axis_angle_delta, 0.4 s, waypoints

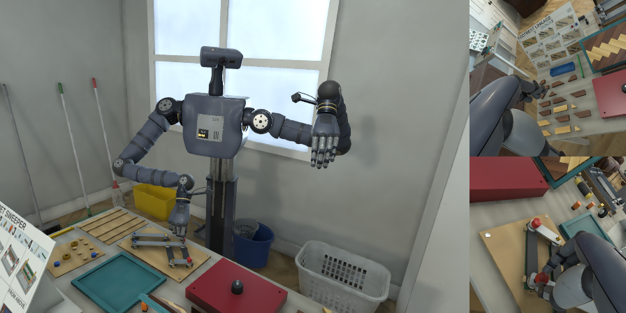R 383 -2 59, 0 -1 -100, 98 21 0, 5, tips 15 33 124, 15 61 125, 7 45 62, -10 42 56, -22 42 51. L 408 455 470, 0 0 -100, -100 0 0, 96, tips 15 12 123, 21 -106 124, 4 -106 125, -13 -107 122, -28 -104 102. Base. Camera 1260 415 718, -92 -24 -30, -27 96 6

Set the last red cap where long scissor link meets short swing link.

right position: 0.0 0.0 -0.2; rotation: 0.96 -0.21 0.19 0.1; gripper: 0.0; thumb: 0.1 1.1 -0.3; index: 0.2 -1.1 -0.3; middle: 0.0 0.0 0.0; ring: 0.0 0.0 0.0; little: 0.1 0.0 0.0
left position: 0.0 -0.1 0.0
base: 0.0 0.0 0.0
